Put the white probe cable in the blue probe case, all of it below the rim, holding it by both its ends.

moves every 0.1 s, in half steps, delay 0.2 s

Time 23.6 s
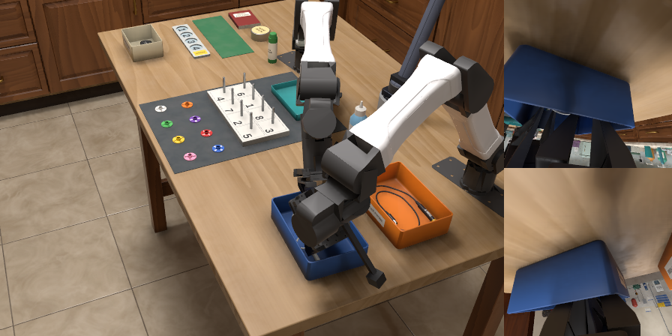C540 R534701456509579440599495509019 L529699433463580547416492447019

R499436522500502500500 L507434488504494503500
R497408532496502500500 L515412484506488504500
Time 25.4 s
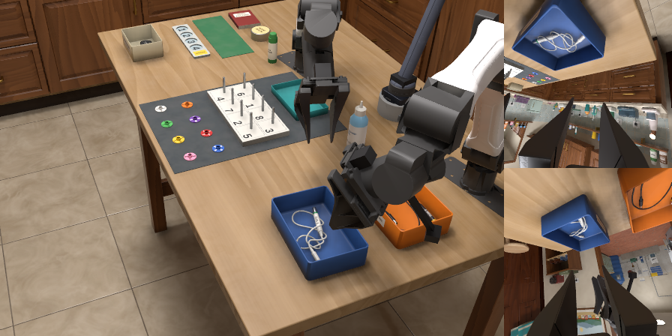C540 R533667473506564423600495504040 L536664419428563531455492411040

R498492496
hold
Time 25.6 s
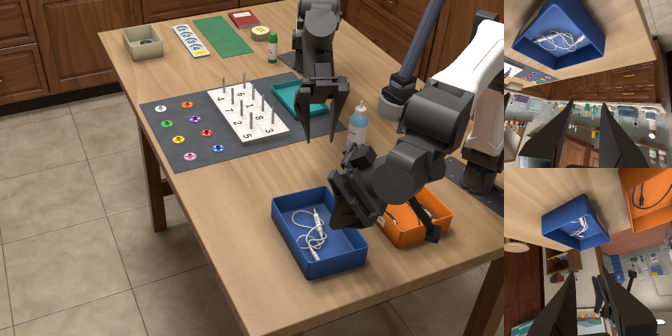C540 R533667473506564423600495504040 L536664419428562531456493411040

L498494501
hold
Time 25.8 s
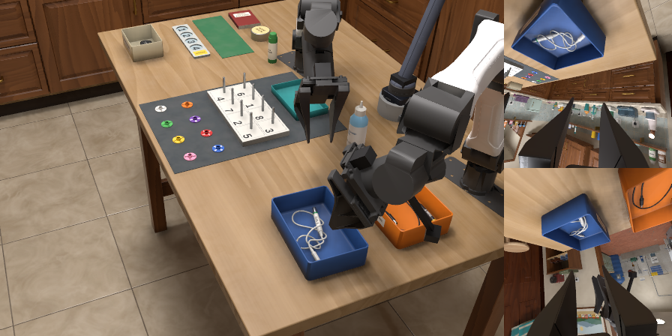C540 R533667473506564423600495504040 L536664419428562531456493411040

hold
hold
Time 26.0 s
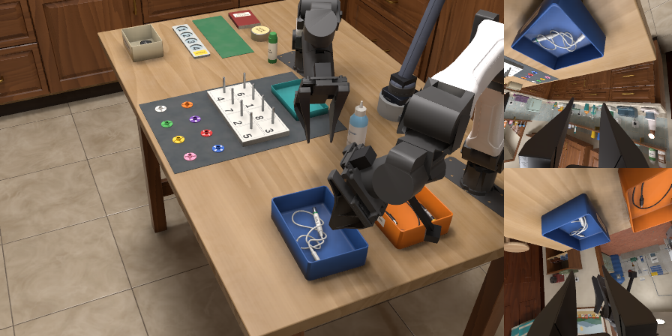C540 R533667473506564423600495504040 L536664419428562531456493411040

hold
hold
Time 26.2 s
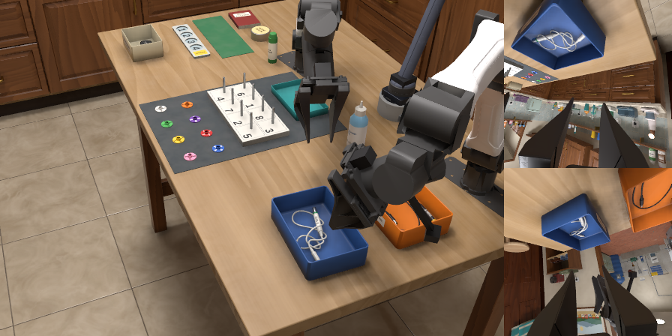C540 R533667473506564423600495504040 L536664419428562531456493411040

done
